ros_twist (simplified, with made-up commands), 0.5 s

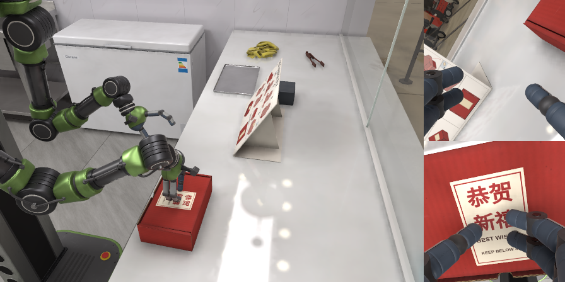R 608 15 909, 4 4 -100, -8 -100 -4, 23, tips 0 -21 145, 12 19 147, -12 19 146. L 504 228 980, 93 -1 -38, -34 -48 -81, 60, tips 0 39 145, 12 -38 147, -12 -37 147. Base. Camera 894 -685 1661, -19 78 -60, 97 23 -1

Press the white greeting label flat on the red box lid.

right_twist: {linear: {x: -0.047, y: -0.001, z: -0.039}, angular: {x: 0.00, y: 0.00, z: 0.00}}
right_gripper: {position: 0.023}
right_thumb: {thumb_x: 0.000, thumb_y: 0.000, thumb_z: 0.000}
right_index: {index_x: 0.000, index_y: 0.000, index_z: 0.000}
right_middle: {middle_x: 0.000, middle_y: 0.000, middle_z: 0.000}
left_twist: {linear: {x: -0.001, y: 0.001, z: 0.000}, angular: {x: -0.01, y: 0.00, z: 0.01}}
left_gripper: {position: 0.060}
left_thumb: {thumb_x: 0.000, thumb_y: 0.000, thumb_z: 0.000}
left_index: {index_x: 0.000, index_y: 0.000, index_z: 0.000}
left_middle: {middle_x: 0.000, middle_y: 0.000, middle_z: 0.000}
cmd_vel: {linear: {x: 0.000, y: 0.000}, angular: {z: 0.000}}
